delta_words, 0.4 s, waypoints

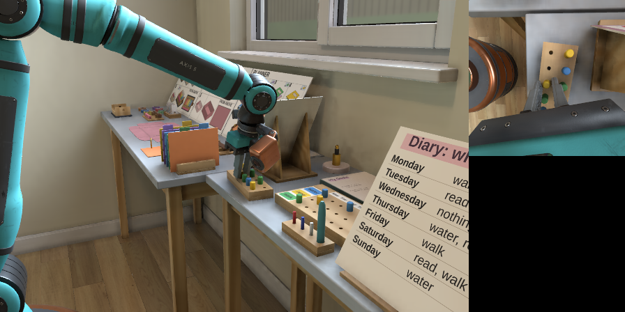R 14 359 1073, -17 96 22, 79 0 62, 20. Camera 404, 0 28 96, 100 2 0

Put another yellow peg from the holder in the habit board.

R down 1 tipaway 0 close 20
